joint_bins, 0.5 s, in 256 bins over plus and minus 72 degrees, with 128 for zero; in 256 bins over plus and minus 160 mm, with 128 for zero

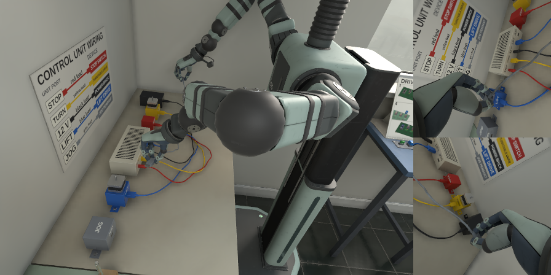R joints 156 48 -16 123 1 14 -69, 450 -375 165, 9 -16 -98, 95 30 3, 8, tips 12 26 105, 21 45 106, 6 49 106, -9 36 47. L joints 114 48 57 130 51 34 -45, 466 174 165, 13 16 -98, -91 42 -5, 9, tips 12 -26 104, 21 -45 105, 6 -50 105, -8 -36 47. Torso joints 778. Base. Camera 341 686 660, -3 -79 -61, -99 -5 11

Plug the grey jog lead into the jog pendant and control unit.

104 134 145 136 113 120 80 0 128 127 128 128 129 129 129 129 129 128 128 128 119 172 116 123 90 91 25 0 128 129 129 128 127 129 128 126 129 128 128 128 128 128 128 128
